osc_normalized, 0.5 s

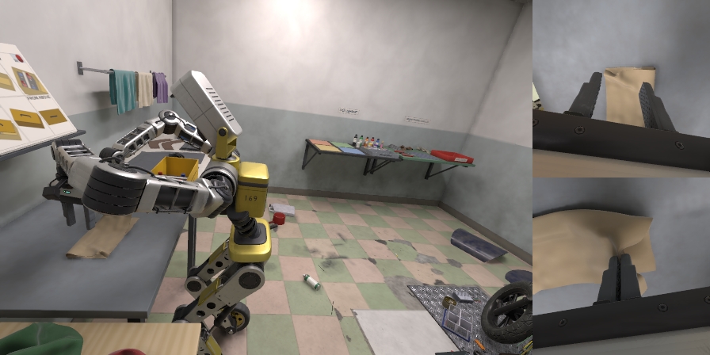R 435 23 886, 0 0 -100, 5 -100 0, 2. L 409 256 972, 0 0 -100, 98 -17 0, 49. Base. Camera -33 876 1400, -9 -93 -35, -99 5 13

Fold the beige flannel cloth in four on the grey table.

[-0.017, 0.130, 0.255, 0.000, 0.000, 0.000, 0.93, 0.000, 0.000, 0.000, 0.000, 0.000, 0.000, 0.12, 0.000, 0.000, 0.000]
